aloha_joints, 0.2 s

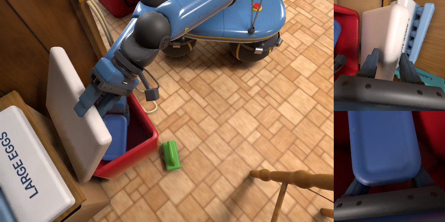R joints 23 21 66 9 -67 151, 604 -403 131, 37 0 -93, 7 -100 2, 77. L joints -44 63 29 1 -33 -96, 688 -378 444, 61 -61 -51, 31 -41 86, 45. Torso joints 53. Camera 849 -199 857, -39 -1 -92, -7 100 2
[-0.771, 1.097, 0.509, 0.021, -0.572, -1.669, 0.48, 0.403, 0.364, 1.157, 0.163, -1.173, 2.631, 0.81, 0.053]

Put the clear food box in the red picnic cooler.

[-0.771, 1.099, 0.501, 0.020, -0.561, -1.667, 0.45, 0.402, 0.385, 1.039, 0.171, -1.074, 2.616, 0.72, 0.053]
